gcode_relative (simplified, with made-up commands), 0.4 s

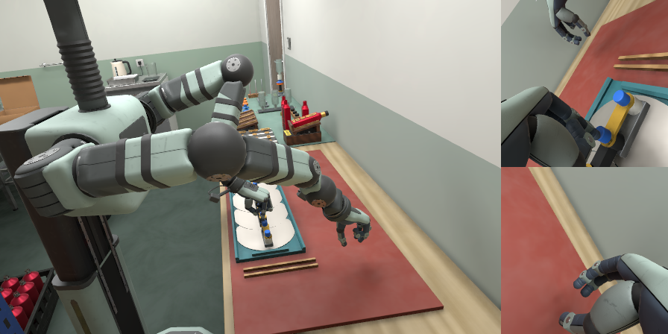R 622 -25 898, 0 0 -100, 91 42 0, 29, tips 12 18 105, 20 60 105, 6 60 105, -9 34 55. L 396 108 884, 16 -3 -99, -97 18 -16, 0, tips 18 -37 68, 15 -37 104, 5 -36 62, -9 -34 55. Base. Camera 466 -693 1434, -10 90 -43, 99 6 -10

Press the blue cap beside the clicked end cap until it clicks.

T1 G91 G1 X0.6 Y0.1 Z-0.5 A0.0 B0.0 C0.0 S29.2
T2 G91 G1 X0.8 Y-0.1 Z4.7
T2 M100 (index) -0.2 -1.0 0.4
